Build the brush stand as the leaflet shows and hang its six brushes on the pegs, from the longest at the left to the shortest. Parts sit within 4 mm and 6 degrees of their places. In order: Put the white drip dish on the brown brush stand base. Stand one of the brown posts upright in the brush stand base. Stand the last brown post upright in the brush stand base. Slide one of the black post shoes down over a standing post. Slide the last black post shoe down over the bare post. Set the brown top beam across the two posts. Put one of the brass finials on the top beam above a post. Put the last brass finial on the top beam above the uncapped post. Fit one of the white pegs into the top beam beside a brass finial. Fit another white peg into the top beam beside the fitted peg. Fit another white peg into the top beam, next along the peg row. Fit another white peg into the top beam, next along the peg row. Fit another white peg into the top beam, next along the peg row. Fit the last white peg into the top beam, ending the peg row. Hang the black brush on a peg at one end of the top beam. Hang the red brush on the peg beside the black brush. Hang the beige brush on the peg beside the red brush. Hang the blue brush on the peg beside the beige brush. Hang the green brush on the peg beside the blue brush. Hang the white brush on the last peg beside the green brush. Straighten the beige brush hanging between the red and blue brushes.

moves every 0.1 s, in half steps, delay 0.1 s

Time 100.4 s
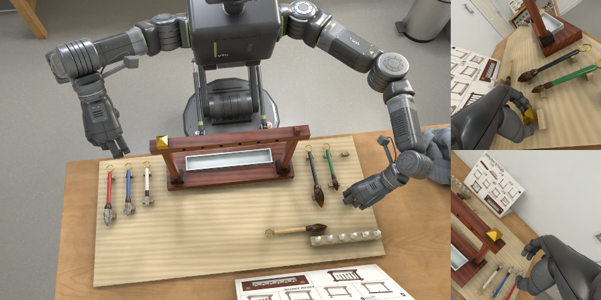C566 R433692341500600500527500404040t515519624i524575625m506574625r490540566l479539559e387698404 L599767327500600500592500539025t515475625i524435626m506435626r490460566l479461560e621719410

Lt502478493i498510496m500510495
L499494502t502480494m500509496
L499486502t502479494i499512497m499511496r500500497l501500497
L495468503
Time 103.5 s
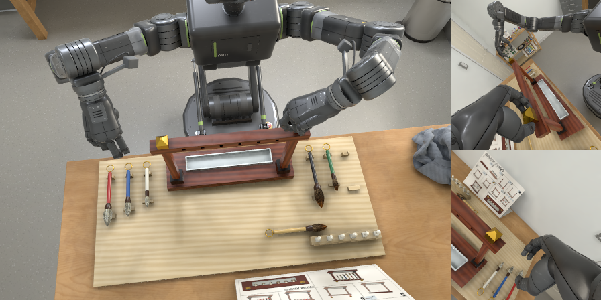C566 R433692341500600500527500404040t515519624i524575625m506574625r490540566l479539559e387697404 L543689349500600500599500510022t515474624i524436626m506436625r490458556l478458551e600680406

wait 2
Lm500509496r500499500
L499502502501500503500
L497504501503498503500
L499506502
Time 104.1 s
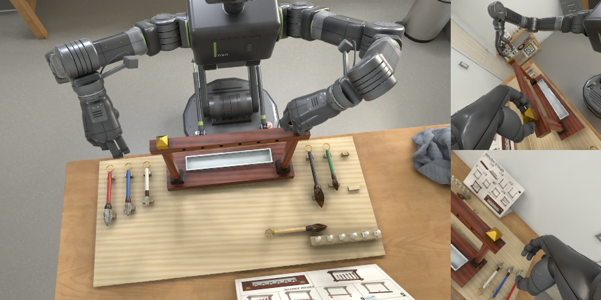C566 R433692341500600500527500404040t515519624i524575625m506574625r490540566l479539559e387697404 L543689349499600500599501510023t515474624i524436626m506436625r490457556l478458551e600680405

L501506503
L501508503502500501500
L501508503
L501510503
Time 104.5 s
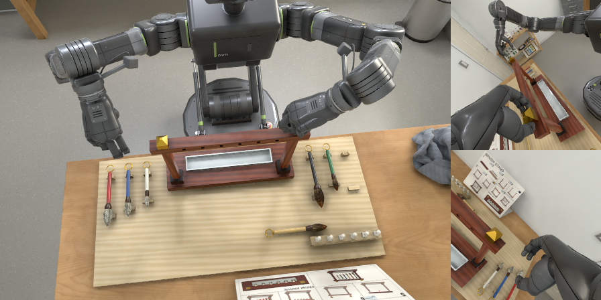C566 R433692341500600500527500404040t515519624i524575625m506574625r490540566l479539559e387698404 L543691349499600502599501511023t515474624i524436626m506436625r490457556l478458551e600681405

L503510503
L503510503
L501510503
L501510503
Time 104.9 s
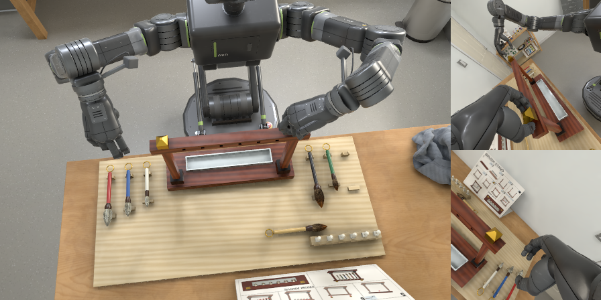C566 R433692341500600500527500404040t515519624i524575625m506574625r490540566l479539559e387698404 L543694349499600502599501511023t515474624i524436626m506436625r490457556l478458551e602683405

L501510503
hold
L501504503
hold
hold
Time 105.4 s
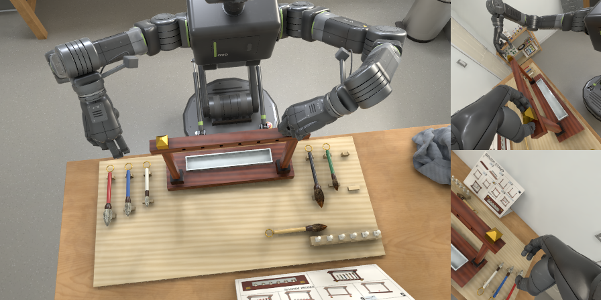C566 R433692341500600500527500404040t515519624i524575625m506574625r490540566l479539559e387697404 L543695349499600502599501511022t515474624i524436626m506436625r490457556l478458551e602684405

L501498503
hold
L501498503i498512496m500509497
hold
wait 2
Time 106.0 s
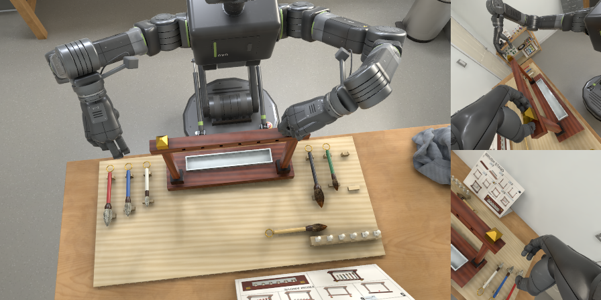C566 R433693341500600500527500404040t515519624i524575625m506574625r490540566l479539559e387698404 L543695349499600502599501511022t515474624i524436626m507436625r490457556l478458551e602684405

L501500503t501489497i499506498m500505498
Lt500499500i500500501m499500500
Lt500501500i500499500m500499500
Lt500501500i500498500m500498500
L503498503t500502500i500498499m500498500
L503494503t500502500i500497500m500497500
L503488503t500507500i500491500m500492500r500502503l500501503
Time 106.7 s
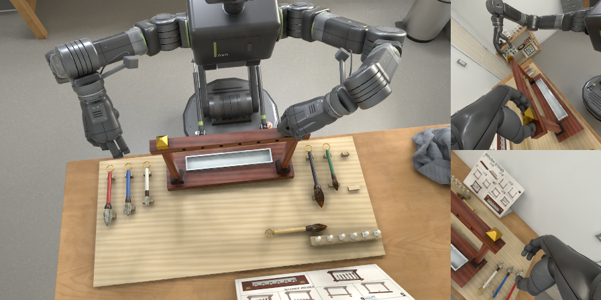C566 R433693341500600500527500404040t515519624i524575625m506574625r490540566l479539559e387698404 L543695349499600502599501511028t515476624i524434625m507433625r490457556l478458551e602684405

L501482503t500505500r500503504
L500472500t500503500r500502506l501502506
L501462498498496499500i499499500l500501504
L506460487497486495500r500500503l500500503
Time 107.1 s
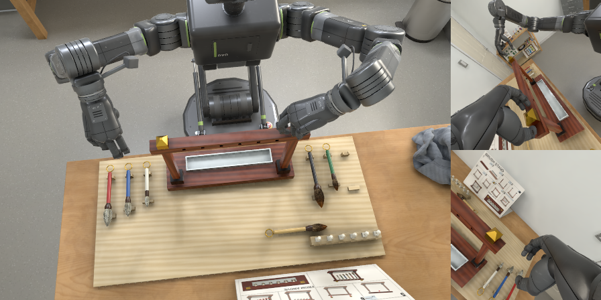C566 R433692341500600500527500404040t515519624i524575625m506574625r490540566l479539559e387698404 L543691349499600502599501511041t515481624i524425626m507426625r490460561l478460555e601683405

L513466473496472492500r500500502l500500502
L522488453496456488500r500500502
L530510436494444487500r500500502e490484505
L536540423493438489500r500500502l501500501e503496505
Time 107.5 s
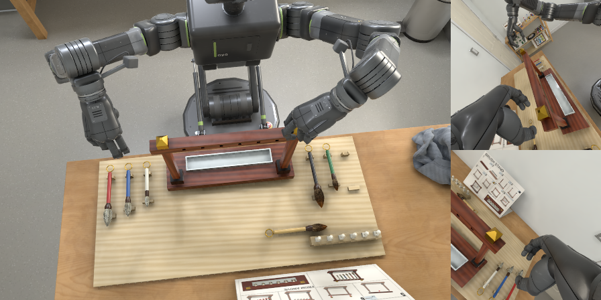C566 R433692341500600500527500404040t515519624i524575625m506574625r490540566l479539559e387697404 L546687342504600500595496532040t515481624i523426626m507426625r490460564l478460558e597678405

L542560419490436492500
L544576420489438494500l500500501
L544584420489440496500
L542590423489442501500
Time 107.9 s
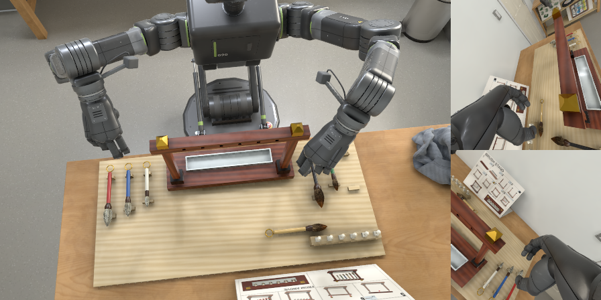C566 R433693341500600500527500404040t515519624i524575625m506574625r490540566l479539559e387697404 L553699326510599498573494568040t515481624i523426626m507426625r490460566l479460559e598679405

L540594425489442503500e511526491
L537596426488444504500
L535596427490444505500
L532598430491446509500
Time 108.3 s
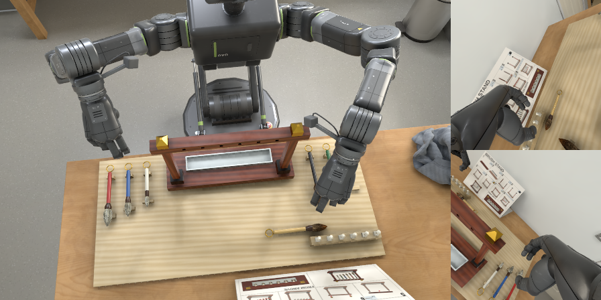C566 R433693341500600500527500404040t515519624i524575625m506574625r490540566l479539559e387698404 L560717311509599496543500590040t515481624i523426626m507426625r490460566l478460559e600684403

L527600431492444510500
L520594435492446512500e469534466
L513584443494450513500e461530466
L506564458494460511500
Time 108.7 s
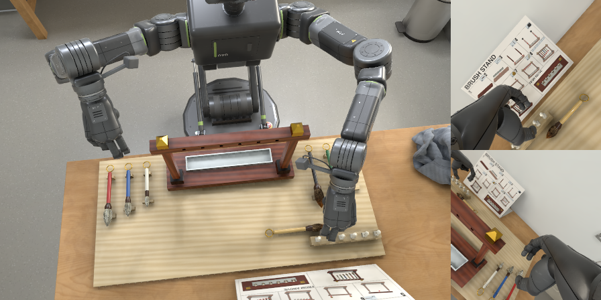C566 R433692341500600500527500404040t515519624i524575625m506574625r490540566l479539559e387697404 L565735297504600494508505600040t515481624i523426626m507426625r490460566l478460559e597691398

L501546471496472507500
L501524485497484503500
hold
L501500503
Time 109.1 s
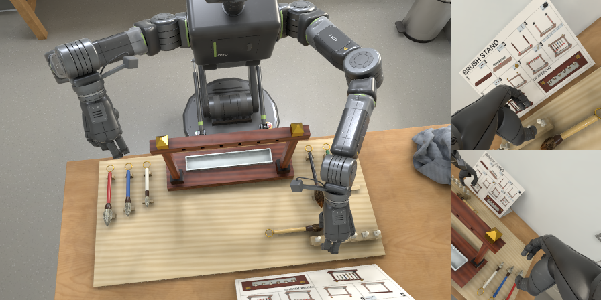C566 R433693341500600500527500404040t515519624i524575625m506574625r490540566l479539559e387697405 L565743292501600493490507599040t515481624i523426626m507426625r490460566l478460559e592695394

hold
hold
Li500498500m499501500
Lt500507501i499490501m499509497
Lt500518501i496479501m498522480
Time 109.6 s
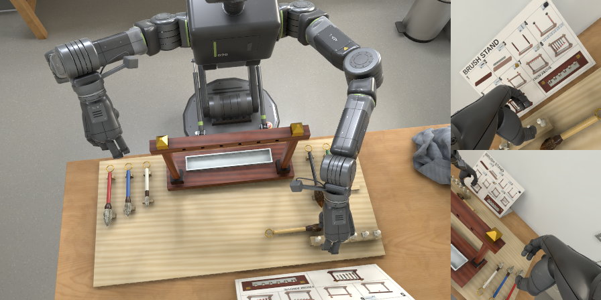C566 R433692341500600500527500404040t515519624i524575625m506574625r490540566l479539559e387697405 L565743292501600493490507599041t515481624i523425626m506426625r490460566l478460559e591695394

Lt500527499i493476499m500529460
Lt501525498i494478497m501521455
Li496488497m501508470
Li498494498m500502490
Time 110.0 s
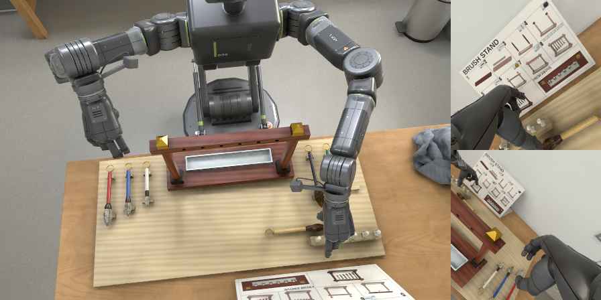C566 R433692341500600500527500404040t515519624i524575625m506574625r490540566l479539559e387697405 L565743292501600493490507599067t515509624i517397625m506456582r490460566l478460559e591695394

Lm500500496
hold
hold
hold
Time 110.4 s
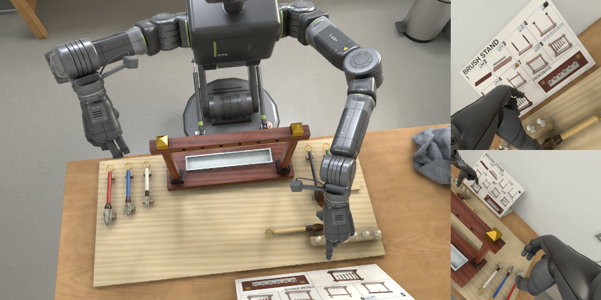C566 R433692341500600500527500404040t515519624i524575625m506574625r490540566l479539559e387697405 L565743292501600493490507599072t516512623i515394623m506457574r490460566l478460559e591695394

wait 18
L501514503t500491502i500510502
L501528503t500485502i500515502
L501540503502500501500t500483501i500517501
L501536503t500488500i500513500
L501524503t499490500i499512500
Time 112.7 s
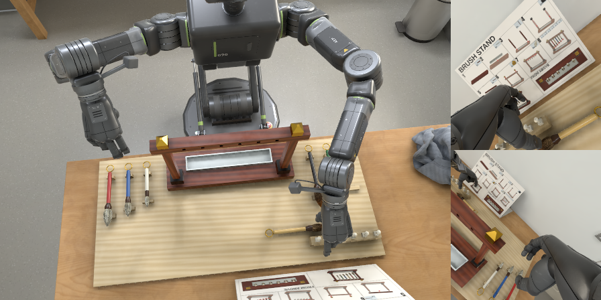C566 R433693341500600500527500404040t515519624i524575625m506574625r490540566l479539559e387697405 L565748292501600493490507599052t516499625i515408625m506457574r490460566l478460559e592697393

Lt499488500i499513500
Lt500487500i500512500
Lt500489500i500505500
L501498503t500492500i500505500
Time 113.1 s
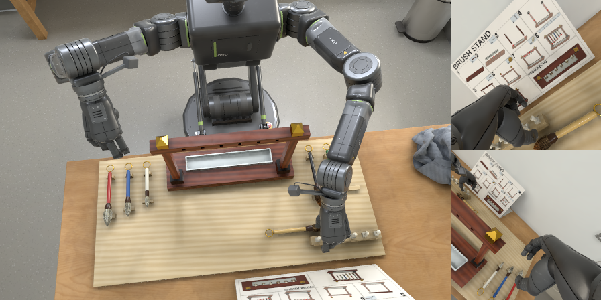C566 R433692341500600500527500404040t515519624i524575625m506574625r490540566l479539559e387697405 L565751292501600493490507599030t515485625i515424625m506457574r490460566l478460559e592698393

Lt500500499i500504500
Lt501494498i502513498m500500498r500500498l501500499
L501500503t500498500i500503500m500500501r500500501l501501501
L501518503i500504500m500500501r500500501
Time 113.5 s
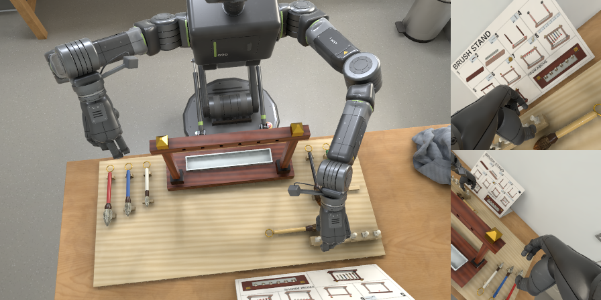C566 R433692341500600500527500404040t515519624i524575625m506574625r490540566l479539559e387697405 L565751292501600493490507599021t515479624i515430625m506457574r490460565l478460559e592698393

L501540503t500499501i499501501
L503542503t500497500i500504500
L503526503t500495500i500505500e499508497
L501508503497500501500t500495500i500505500
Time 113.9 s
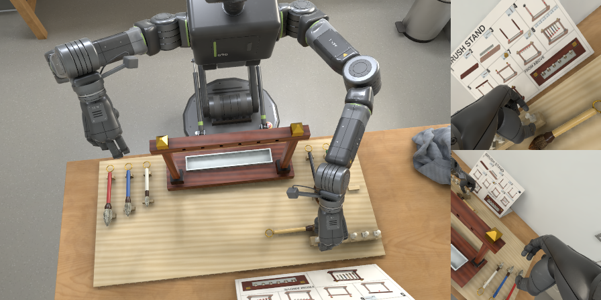C566 R433693341500600500527500404040t515519624i524575625m506574625r490540566l479539559e387697405 L565758292501600494490506599015t515476624i515434625m506457574r490460566l479461560e592701392

L501504504t500496500i500504500
L501502503t500496500i501505500
L503504503t500496500i501505500
L501506503t500496500i501505500
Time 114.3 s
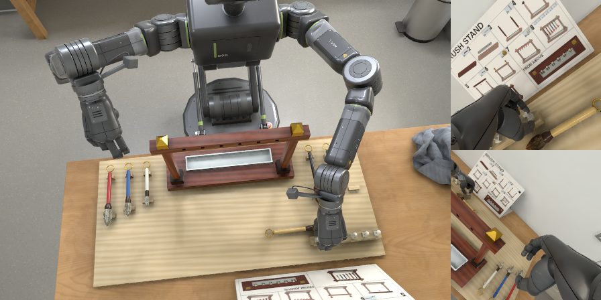C566 R433692341500600500527500404040t515519624i524575625m506574625r490540566l479539559e387698404 L565759292500600493490507599007t515471624i516440625m506457574r490460566l479461560e593701392

L501504503t500496500i500505500
L501504503t500499500i500502500
L501504503t500494498i501507497m500500499r500500499l500499499
Lt501489496i502512495m500500497r500500497l500500497
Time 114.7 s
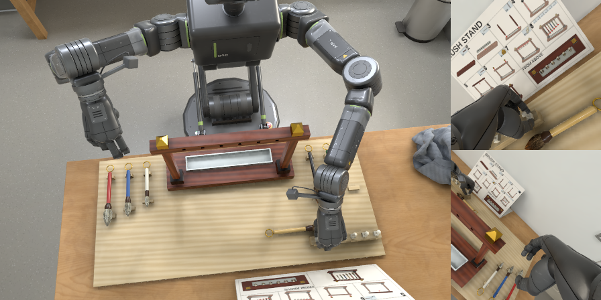C566 R433692341500600500527500404040t515519624i524575625m506574625r490540566l479539559e387698404 L565760292500600493490507599003t515468625i516443626m506457574r490460566l479461560e593701392

Lt501488496i502514495l501500497
Lt501488496m500500497r500500497l501500497
Lm500500497r500500497l501500497
Lm500500497
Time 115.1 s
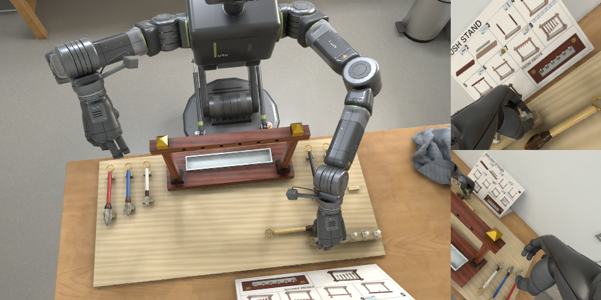C566 R433693341500600500527500404040t515519624i524575625m506574625r490540566l479539559e387698404 L565761292500600493490507599001t515467624i516444626m506457571r490460563l479461557e593702392

Lm500500497r500500497l500500498
Lm500500497r500500497l500500498
hold
Lm500500497r499499497l500499498
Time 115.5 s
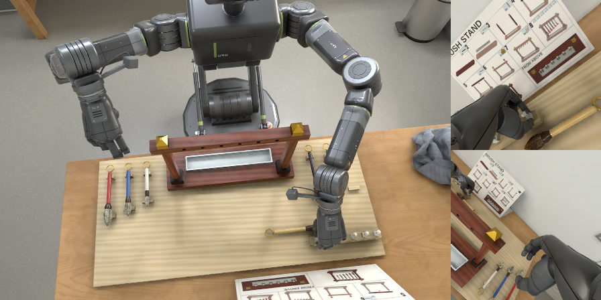C566 R433693341500600500527500404040t515519624i524575625m506574625r490540566l479539559e387698404 L565761292500600493490507599001t515467624i516444626m506456567r491460559l479461554e593702392

hold
Lm500500497
L501498503r500499499l500499499
L501492503
L501484503m500499498r500499499l500499499
L501472503
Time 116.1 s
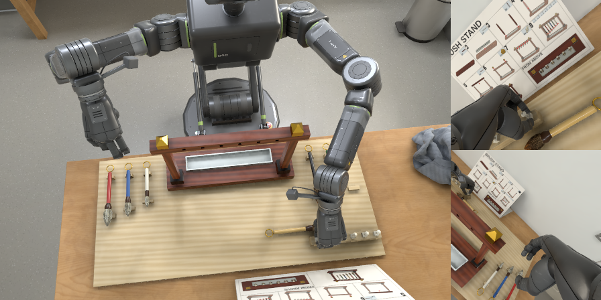C566 R433693341500600500527500404040t515519624i524575625m506574625r490540566l479539559e387698404 L565760292500600493490507599002t515467624i516444626m506456564r490459557l478459552e593702392

L501462504500500500500
L498454506501504498500r500498499
L492446506503510492500
L482432509504520487500
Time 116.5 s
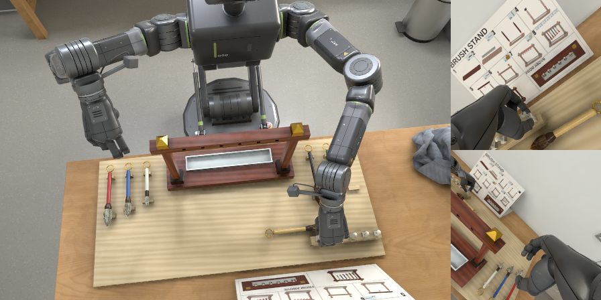C566 R433692341500600500527500404040t515519624i524575625m506574625r490540566l479539559e387698404 L565753292501600493492507599002t515467624i516444626m506455562r490457556l478459551e593699393

L472416516505532478500e472464497
L462406525508542471500e466454501
L456398532508550465500
L455400540508554465500
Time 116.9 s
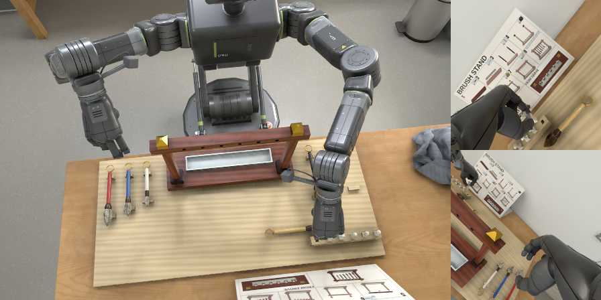C566 R433692341500600500527500404040t515519624i524575625m506574625r490540566l479539559e387697404 L559737295516599495515503599002t515467624i516444626m506455562r490457556l478459551e589692393

L454402548506556462500
L456406555504556461500
L454410563504556461500e484448524
L456414568503556461500
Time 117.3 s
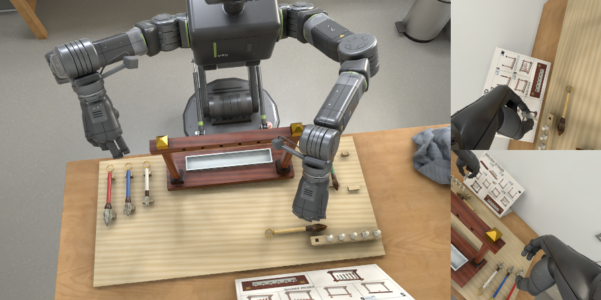C566 R433693341500600500527500404040t515519624i524575625m506574625r490540566l479539559e387698404 L551719304537592488549491587002t515467624i516444626m506455562r490457556l478459551e585683396

L458418575501556458500
L460424577499556458500
L463430580499556458500
L464436583499558458500e504458537
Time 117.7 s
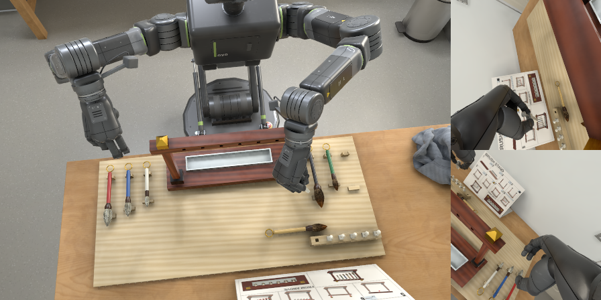C566 R433692341500600500527500404040t515519624i524575625m506574625r490540566l479539559e387697404 L543703317554579471573474563002t515467624i516444626m506455562r490457556l478459551e584673402

L465442587497556457500e506458540
L466448590496556454500e508462540
L470456591494556454500e510466539
L472464590495556452500e510470539
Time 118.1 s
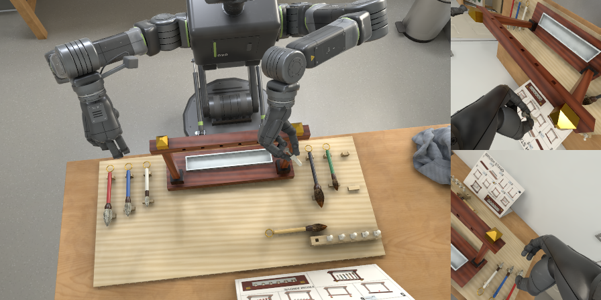C566 R433692341500600500527500404040t515519624i524575625m506574625r490540566l479539559e387697404 L536692333559560446580451534002t515467624i516444626m506455562r490457556l478459551e586665410

L475472587495556452500e513480530
L478482585494554449500e516494516
L483492583494554448500e519508500
L487504578493552445500e517510499
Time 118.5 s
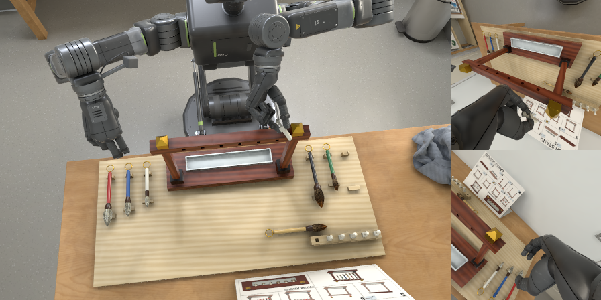C566 R433692341500600500527500404040t515519624i524575625m506574625r490540566l479539559e387697404 L531686348551538423568427509002t515467624i516444626m506455562r490457556l478459551e589661417

L491518571494552443500e517504506
L497534560494550443500e516506503
L502546551494548443500e516518491
L509562537496544444500e516526482
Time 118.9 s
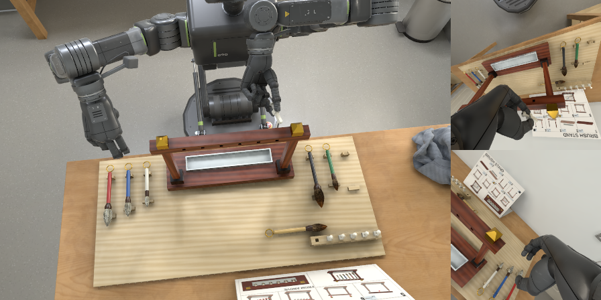C566 R433692341500600500527500404040t515519624i524575625m506574625r490540566l479539559e387697404 L528690361531517406536407494002t515467624i516444626m506455562r490457556l478459551e593662418

L511564523496538450500
L511554512497526463500
L508538507499516477500
L505518504500508487500
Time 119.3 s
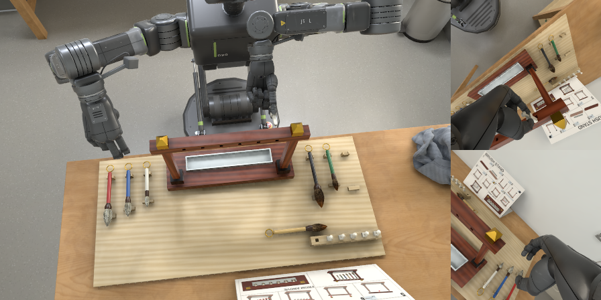C566 R433693341500600500527500404040t515519624i524575625m506574625r490540566l479539559e387698404 L529701364512508401504400493002t515467624i516444626m506455562r490457556l478459551e596666415

hold
L501498503500500500500
hold
Ll501501502
hold
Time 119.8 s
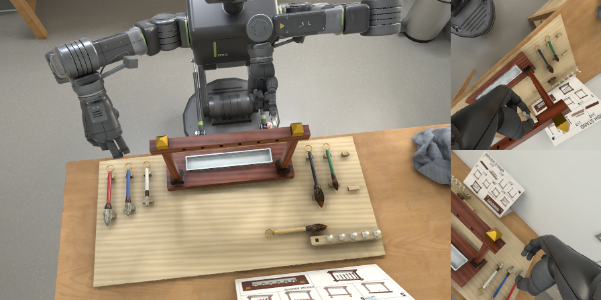C566 R433692341500600500527500404040t515519624i524575625m506574625r490540566l479539559e387697404 L529702364510507401501400493002t515467624i516444626m506455562r490457556l478459551e596667414

hold
Ll501501501
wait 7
L500500500503500505500
L501502498
L501502496503500505500
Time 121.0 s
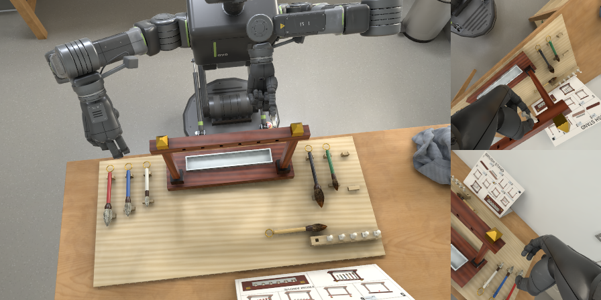C566 R433692341500600500527500404040t515519624i524575625m506574625r490540566l479539559e387697404 L529703364510509401502400492002t515467624i516444626m506455562r490457556l479460553e596667414

L502500494
L503498491
L504498489
L504498489
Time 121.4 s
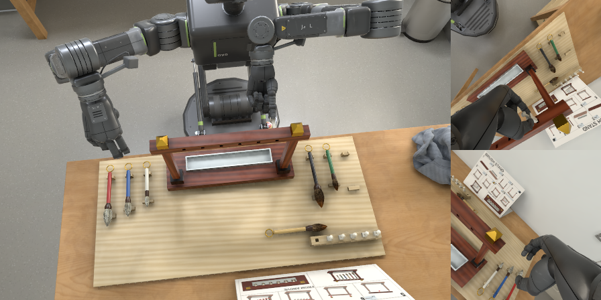C566 R433692341500600500527500404040t515519624i524575625m506574625r490540566l479539559e387697404 L529703362510509401504400491002t515467624i516444626m506455562r490457556l479460553e597668414

L503498491
L503498491
L503498491
L503498491
